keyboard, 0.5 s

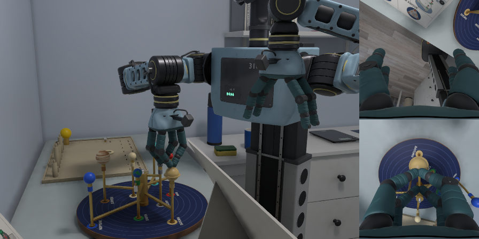R -32 273 806, 0 100 -1, -78 0 -63, 0, tips 18 -7 131, 19 5 130, -19 6 131, -19 -5 131. L 206 141 699, 0 100 0, -70 0 71, 112, tips 19 66 131, 19 -66 131, -19 -66 131, -19 66 131. Base. Camera 448, 0 21 98, 100 0 0

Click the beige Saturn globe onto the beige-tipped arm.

R> a1 r1 thumb 0 17 -13 index 0 -20 -23 middle 0 -21 -24 ring 0 20 -24
